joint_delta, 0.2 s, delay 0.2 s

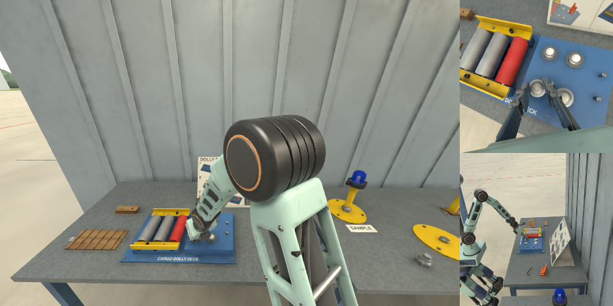R joints -29 23 3 124 -19 3 19, 475 279 66, 42 26 -87, 54 -84 0, 32. Torso joints 301. Base. Camera 8 133 664, 91 0 -41, 0 -100 0

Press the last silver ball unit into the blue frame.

R509492509501504511499468 T499 B500500500
